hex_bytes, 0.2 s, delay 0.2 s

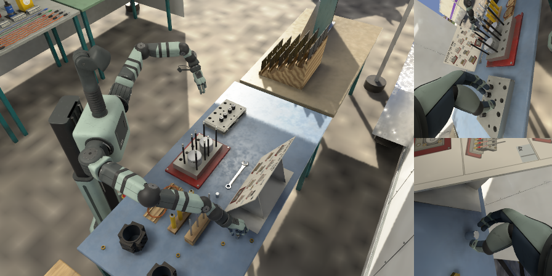R 119 1388 686, 5 98 -18, 99 -3 11, 30, tips 12 18 104, 19 61 105, 5 61 105, -8 34 55. L -54 1227 1504, 14 99 4, -42 2 91, 23, tips 13 -21 104, 20 -57 106, 6 -57 105, -8 -34 55. Base. Camera 1428, -1 74 68, 100 1 0

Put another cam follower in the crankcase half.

7FC7FE8088008008009F3800800800800800800800800800800800800800800800800800800B5C800800800800800800800800800800800800800800800
